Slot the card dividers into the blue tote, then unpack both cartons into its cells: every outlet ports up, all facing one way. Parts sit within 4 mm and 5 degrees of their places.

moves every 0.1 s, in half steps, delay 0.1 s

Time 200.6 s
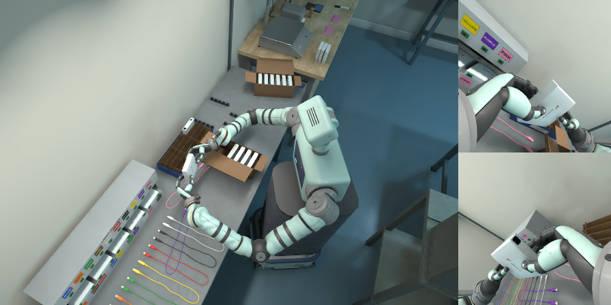C555 R471780436478493403404518520024t513522605i520557606m505559605e547802529 L466778415520501598596482480018t512475604i520445605m505445605e545800342

Rt500502500m501495500
Rt500501499i499498499m500495500
Rt500504499i499497499m500499500
Rt500511497i499493498m500498499
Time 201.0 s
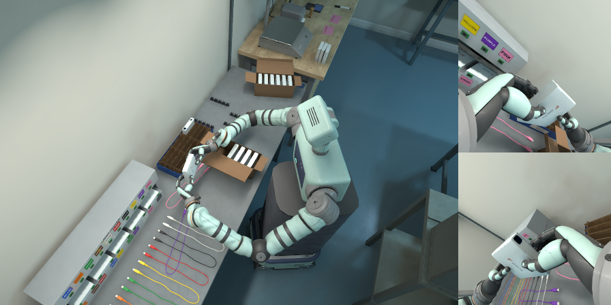C555 R471780435478492403404518520020t513522605i521554606m506555606e547803527 L466778415520501598596482480018t511475604i520445605m505445605e545800342

Rt501516496i499490498m500496498
Rt502519494i498488497m499493497 Lt502489497i499506498m500505498
R502496499 L502496501t501496499i500502499m500502499
Lt500501500i500499500m500499500
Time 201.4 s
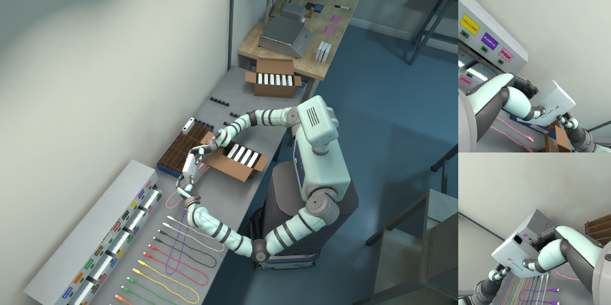C555 R471780435478493403404518520018t513524605i521553606m505554605e546803527 L466778415520501598596482480018t511476604i520445605m505445605e545800342

Lt500501500i500498500
Rm500493497 Lt500501500i500498500m500498500
Lt500502500i500497500m500497500
Lt500504500i500496500m500496500
Li500498500m500497500
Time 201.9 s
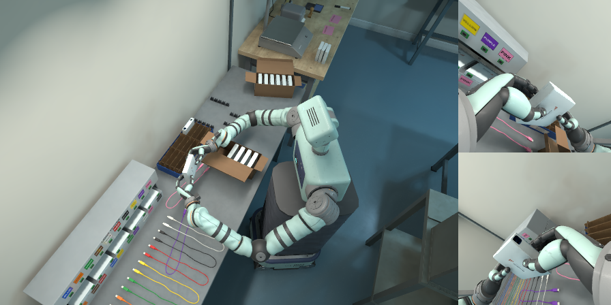C555 R471780435478493403404518520017t512524605i520553607m505554605e546803527 L466778415520501598596482480023t511478604i520443605m505443605e545800342

Li500499500
Lt501502500i500499500
R504496501 L502498499t502501500
R505498512 L499498487
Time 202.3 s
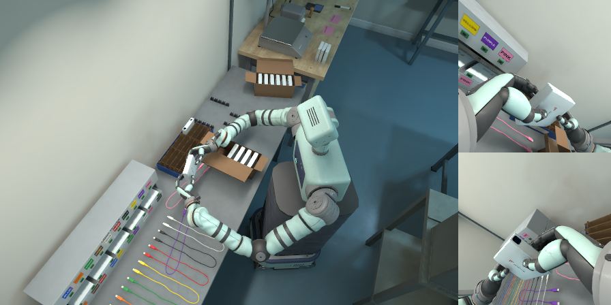C555 R471780435478493403404518520017t512524605i520553607m505554605e546803527 L466778415520501598596482480029t511482604i520440605m505440605e545800342

R508498525502500501500 L498496477t501499500i500499500
R504498532509500498500 L501494473498500501500i500501500m500501500
R497496532516500496500 L504492478495502503500
R491496533526502497500 L513490499488504505500
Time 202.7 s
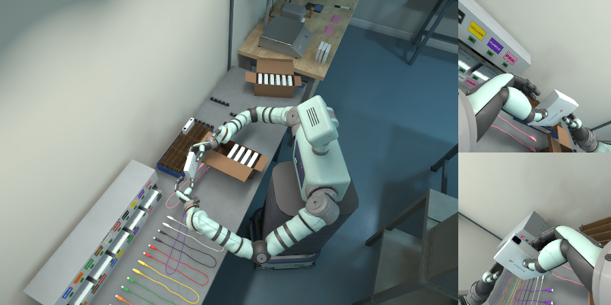C555 R471780441478497402404518521017t512524605i520553607m505554605e548800532 L466778410520502598596482480029t512481604i520440605m505440605e546799341

R488496536533502494500 L523488521481504509500
R485494537535504493500e484410535 L534482536476506512500
R485494537535504493500 L541480549471508515500
R485494539537502494500 L544480552469508516500
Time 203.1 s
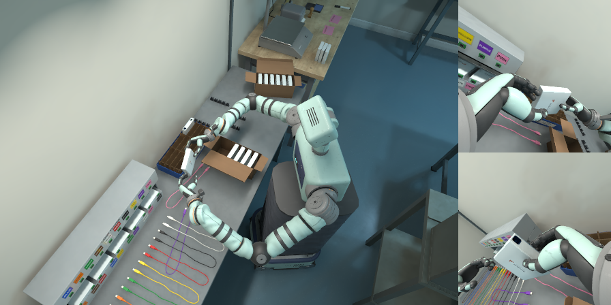C555 R467781448476521405405516528017t512524605i520553607m505554605e545784540 L471776416523519595597486479028t512481604i520441605m505441605e545795338

R485494539537502494500 L543480553469508514500
R486494536537504494500 L543482553469510514500
R484496535538504492500 L543484553469510516500
R484496535538502492500 L544486552469508516500
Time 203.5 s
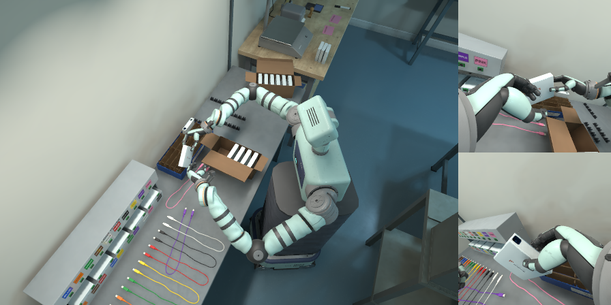C555 R464781457476548416407512534017t512524605i520553607m505554605e544769543 L480773428526544586597491475028t512481604i520441605m505441605e541787338

R484496535537502494500 L544488552467508514500
R486494536537504494500 L545490554467508514500
R486496536537504494500 L545492554469510516500e475460539
R485496533535504493500 L545494554469510516500
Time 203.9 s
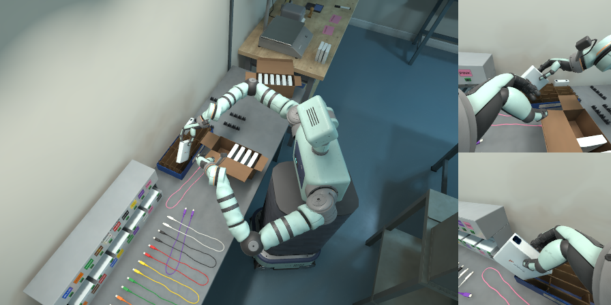C555 R459782466477570433408507538017t512524605i520553607m505554605e542760542 L489772439524566571596496471028t512481604i520441605m505441605e535777342

R485496533535504493500 L545494554469508514500
R485498533537504494500 L545500554469508514500
R485496533537502494500 L543506553469508516500
R485498533538502492500 L545520554469508516500
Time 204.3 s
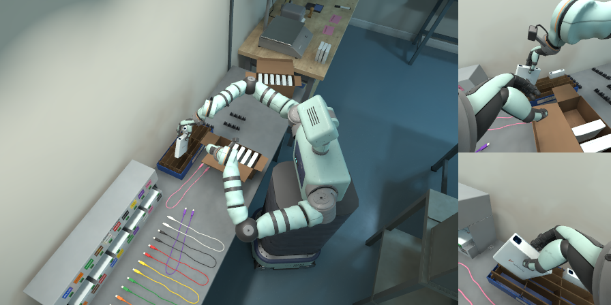C555 R456783474480587455409501542017t512524605i520553607m505554605e539754538 L498773451520583551594499466028t512481604i520441605m505441605e530767352

R485498533537504494500 L545536554469508514500
R483498531537504494500 L545552554469508514500
R483498531537504494500 L546564552469508514500
R485498531537504494500 L544572552469508514500
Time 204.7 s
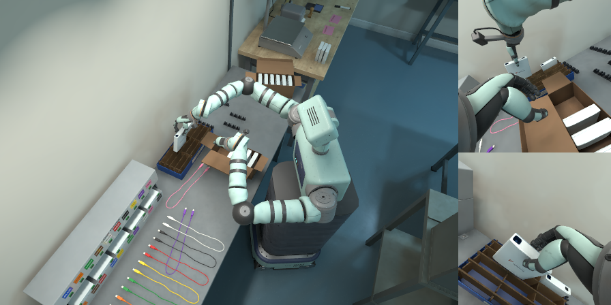C555 R452784482484596478410495543017t512524605i520553607m505554605e535751533 L506782461513594532592500461028t512481604i520441605m505441605e527760365

R485498531537504494500 L542576551471508515500
R486498527533502494500 L539570546473508513500
R487498523528502495500 L535558539478506511500
R493498517521502498500 L528540526485506508500
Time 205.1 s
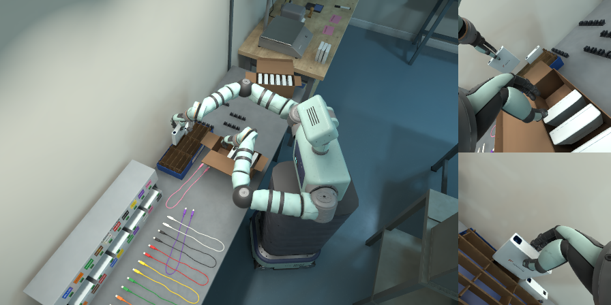C555 R448784491489599507410487542017t512524605i520553607m505554605e531749527 L515800473503600507589500455028t512481604i520441605m505441605e527760382

R498498508515500498500 L519524515490504506500
R499496502 L509510507
hold
L503498497500500500500
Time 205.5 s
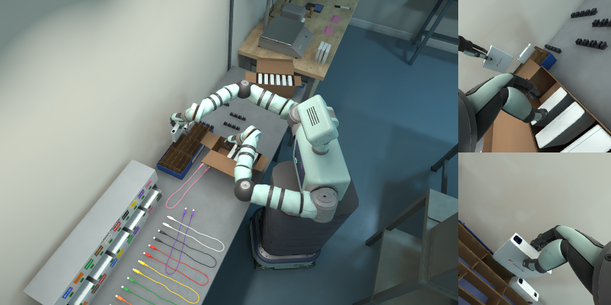C555 R446785493491598516410485541017t512524605i520553607m505554605e530749525 L518806476500600500588500453028t512481604i520441605m505441605e529761390

hold
hold
L502496499
hold
hold
hold
R503494497 L503496497
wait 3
R502498499499504502500 L503506497
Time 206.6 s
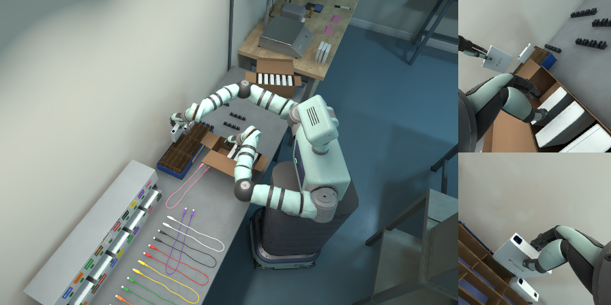C555 R446784493491598516410485541017t512524605i520553607m505554605e530749525 L518806476500600500588500453028t512481604i520441605m505441605e529761390

R504502499498506506500 L503516497
R504504499496506505500 L502522499e502526501
R504506499496506505500 L502522499
R502514501 L502520499498500499500
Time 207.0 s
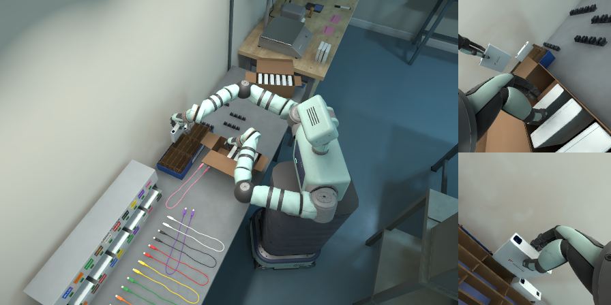C555 R446786493488598514412483545017t512524605i520553607m505554605e530749525 L518810476500600500588500453028t512481604i520441605m505441605e529764390

R502522501 L500516500499500498500t500497500i500501500m500502500
R501528502 L498510499499500496500t500495500i500504500m500504500
R501528502 L498508499497500495500m500504500
R501526502 Lt500496500i500504500m500504500
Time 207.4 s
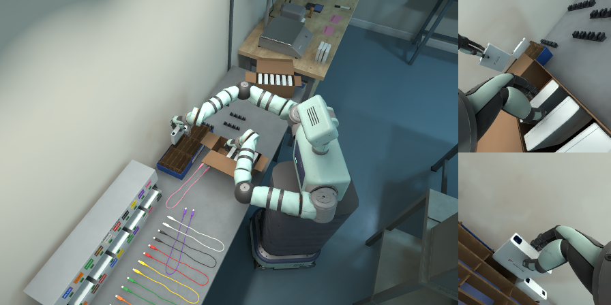C555 R446792494487598514413482546017t512524605i520553607m505554605e530752526 L517814476503600499588497453023t513478604i520443605m505443605e529767391

R502520501e499506498 Lt500501500i500504500m500504500
R506514493 Lt500499500i500499500m501500500
R510512488498500499500 Lt501493498i500501499m500501499
R500510492498502493500 Lt501486496i500503499m500503498
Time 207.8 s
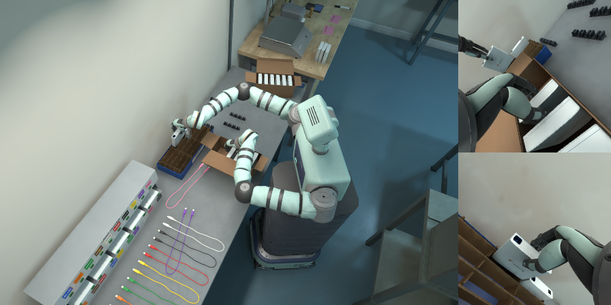C555 R446797494487598514413482546017t512524605i520553607m505554605e530753526 L517814476504600498588496453021t512479605i520445605m506445605e529767391

R492508500493502488500 Lt502484495i499506498m499506497
R491508510486500490500 Lt501487496
R495508517483500493500 Li499507499m500507498
R498504514487500496500
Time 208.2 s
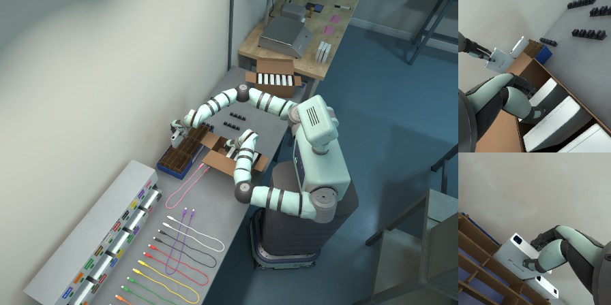C555 R445800495495600507413492548017t512524605i520553607m505554605e529755524 L517814476504600498588496453018t513475604i520444605m505445605e529767391

hold
Li499507498
hold
hold
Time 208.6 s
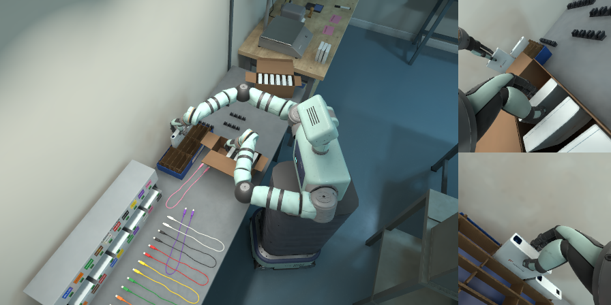C555 R444800496496600502412495548017t512524605i520553607m505554605e530756526 L517814476503600498588496453018t513475604i520445605m506445605e529767391

hold
Rt503517495i498488496m500494498
hold
R504498499 L502494499
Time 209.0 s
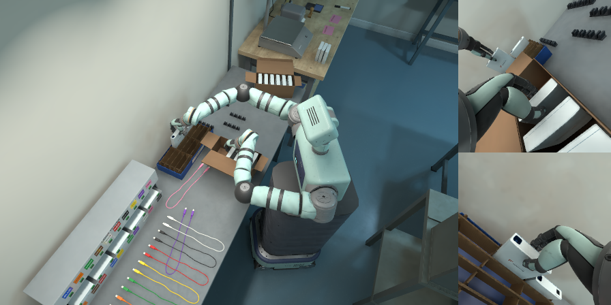C555 R444800496496600502412495548017t512524605i520553606m505554605e530756526 L517814476504600498588496453018t513475604i520445605m506445605e529767391

R504506499498500499500 L502482499
R502518501496500501500 L502466499
R501530502496500501500 L503446497
R503536503494500498500 L503426497
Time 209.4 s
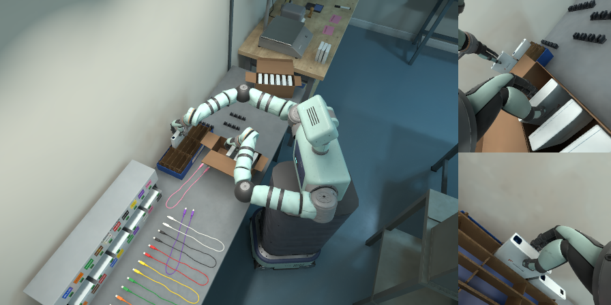C555 R444804496496600500412496548017t512524605i520553606m506554605e530757526 L517809476503600498588496453018t513476604i520445605m506445605e529765391

R503536503494500498500 L502412499
R501530502496500501500 L502408499
R502522501 L500412494502500499500
R502514499t502512497i499491497m499495498 L495424488507498498500
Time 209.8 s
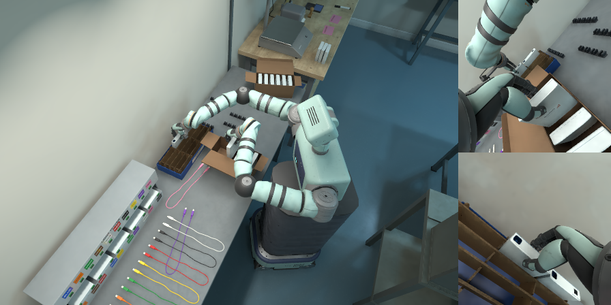C555 R444812497496600496412499548017t512524605i520553606m506554605e531761527 L517791476504600498588496453018t513476604i520445605m506445605e529754391

Rt500504499i500497499m500499499 L487446478512496495500
Rt500499500i500501500m500501500 L478462467519494493500
Rt500499500i499502500m500502500 L469468456526492489500
Rt500498500i499502500m500502500 L462470450528492487500
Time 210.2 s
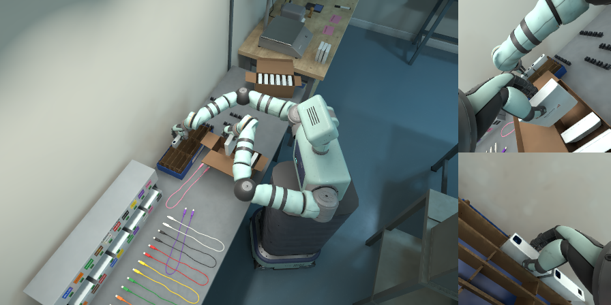C555 R444814497496600496412498548020t512522605i521554606m505555605e531763527 L513780471508599510590497456018t513476604i520445605m506445605e528749384

Rt500498500i500502500m500503500 L462472448531492486500
R504494499t500494499i500507499m500506500 L462474448531492486500e498548431
R504482499t500495500i500507499 L462476448531492486500
R505470497498500499500t500497500m500503500 L462482448531492486500
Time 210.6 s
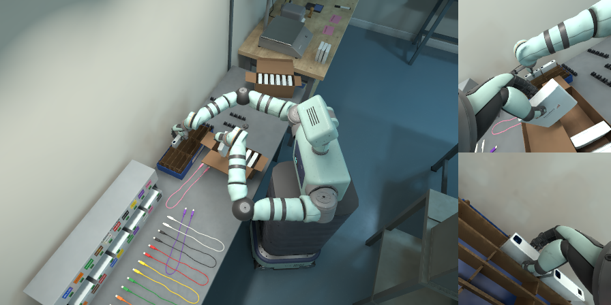C555 R444813497496600497412498548028t512519605i520559606m505560605e531763527 L505775461517593533592497460018t513476604i520445605m506445605e527757368

R507462491494500500500i500502500 L462488448531490486500
R511460484489500503500 L462492448533490486500
R517466476479498507500 L462496448533490486500
R521472468473498509500 L462500448531492486500
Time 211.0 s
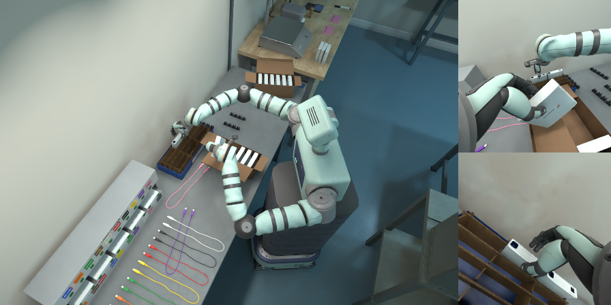C555 R446806495495599490412500548033t512517605i520562606m505562605e532760529 L496772451523579556594496466018t513475604i520445605m506445605e529767355

R525476463469498508500 L464500449531492486500
R525476461465498507500 L464502449531490486500
R525474461464498509500e518498524 L462502450533490486500
R525474461466496509500 L462504450533492486500
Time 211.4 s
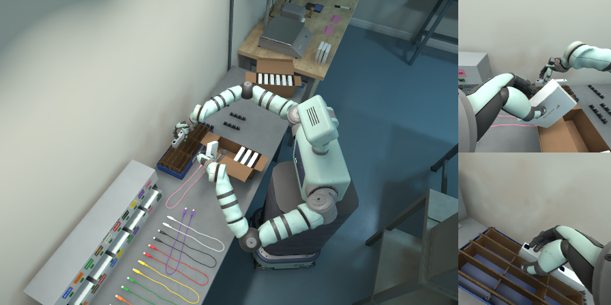C555 R450801486489593466411506546033t512517605i520562606m505562605e536760535 L487773440526561575596493472018t513475604i520445605m506445605e534778346

R526476459466496509500 L464506451531492486500
R526476459464498509500 L464508451531490486500
R525476461464498509500 L464510451533490486500e521550498
R525476461464496509500 L464512451533490486500
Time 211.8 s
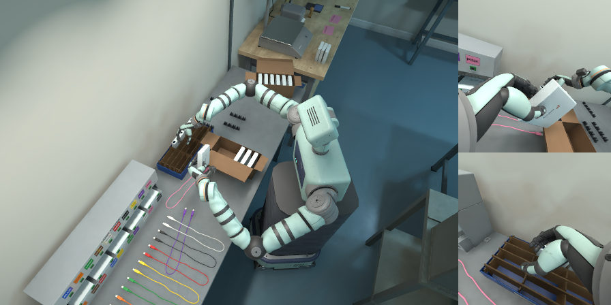C555 R455796477484580443410512542033t512517605i520562606m505562605e540760540 L479774429526538589596489476018t513475604i520445605m506445605e539788341

R525476461464496509500 L465514453531490486500
R526476459466496509500 L467512456531492486500
R526476457466498509500 L470512459528492487500
R526478459464498509500 L474510466524492490500
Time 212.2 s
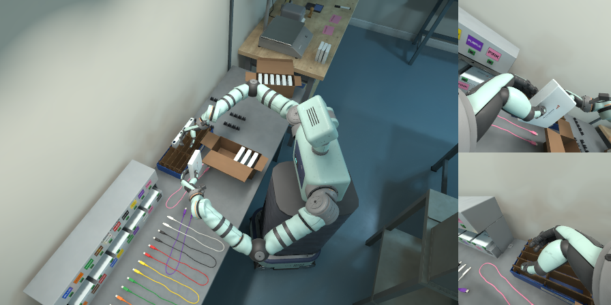C555 R460791468480562424408516536033t512517605i520562606m505562605e544764544 L470776419523513596597484479018t513475604i520445605m506445605e544797342

R526478459464496509500 L482506474517494492500
R524478457466496509500 L490502485512498495500
R524478457466496511500 L498500493
R524478459464498511500
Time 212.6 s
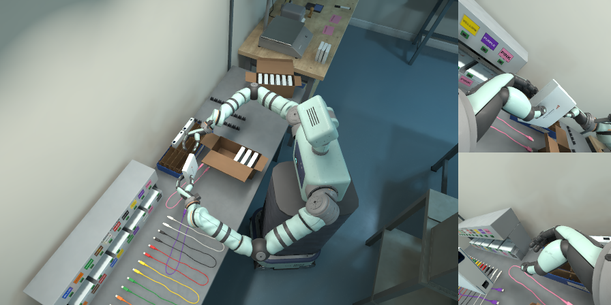C555 R465786459479541411407518531033t512517605i520562606m505562605e546771545 L467778415521501598596482480018t513475604i520445605m506445605e545801343

R526478457464498509500 L502496499500498500500
R526480459466496509500
R521480462469496508500
R517484467473498507500
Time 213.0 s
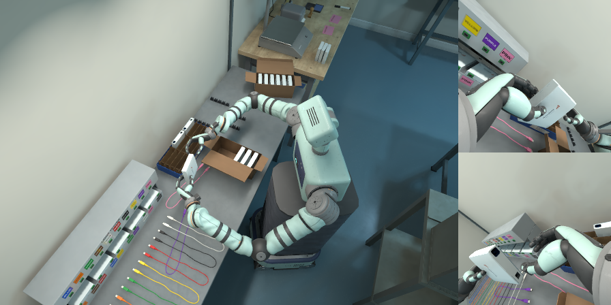C555 R470781449479512403404519523033t512517605i520562606m505562605e548784543 L466778415520501598596482481018t513475604i520445605m506445605e546801343

R515488475482500505500 Lt501488497m499507497
R511490484489500503500e500524485
R506494493493500502500
hold
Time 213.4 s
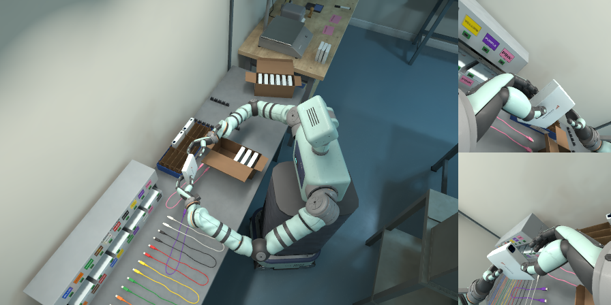C555 R472778445479500402404518520033t512517605i520562606m505562605e549794538 L466778414520501598596482481018t513476604i520445605m505446604e545801343

hold
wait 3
L504496501
R502498501
hold
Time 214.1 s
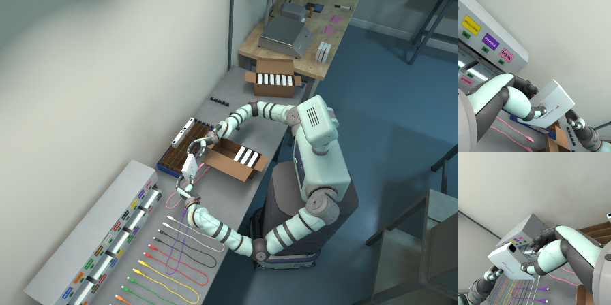C555 R472778445479499402404518520033t512517605i520562606m505562605e549795538 L466778415520501598596482481018t513476604i520445605m505446604e545801343

L502498501
hold
hold
R503498497498500499500
R503502490494500500500
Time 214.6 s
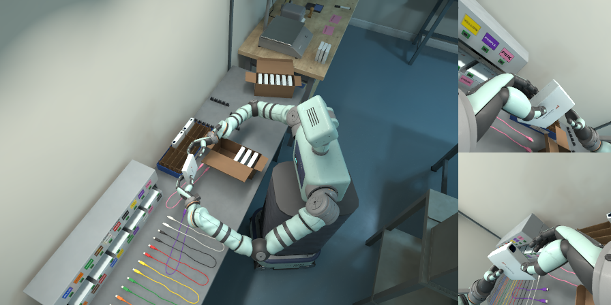C555 R472778445479499402404518520033t512517605i520562606m505562605e549795538 L466778415520501598596482481018t513476604i520445605m505446604e545801343

R502504484491502502500
R502508478487504501500
R500506471488502499500
R498500468492502500500t501502500i500498500
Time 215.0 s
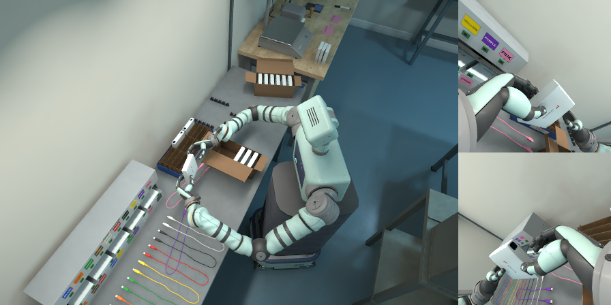C555 R472780442478492403404519520033t512517605i520562606m505562605e550801533 L466778415520501598596482481018t513476604i520445605m505446604e545801343

R497498472t501507500i500494500m500495500
R496496476i500494500
R498494483t500506500i500493500m500495500
Rt500505500i500493500m500495500
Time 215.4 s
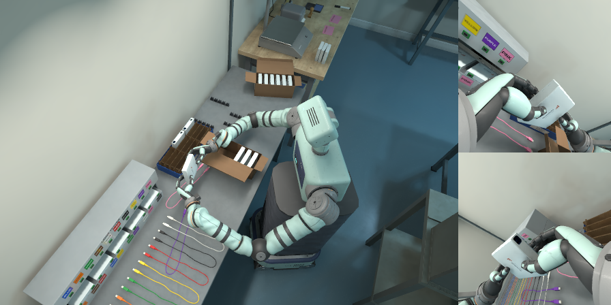C555 R471780436477489403404520520024t513521605i520558606m505558605e548806526 L466778415520501598596482481018t513476604i520445605m505446604e545801343

Rt499500500i500497500m500495500
Ri500499499m500495500
Rt500507498i499495498m500499499
Rt501514496i499493498m500498498
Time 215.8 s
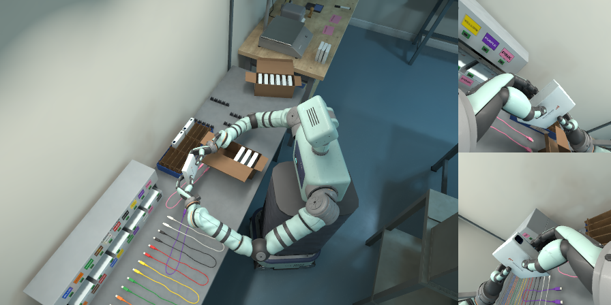C555 R471780435477489403404520520020t513521605i520554606m505554606e548806525 L466778415520501598596482481018t513476604i520445605m505446604e545801343

Rt502519494i499491498m500495497 Li500506498m500505498
Lt500494498i500503499m500503499
Ri499490497 Lt501500500i500499500m499500500
Rt501516496m499493498 Lt500501500m500499500
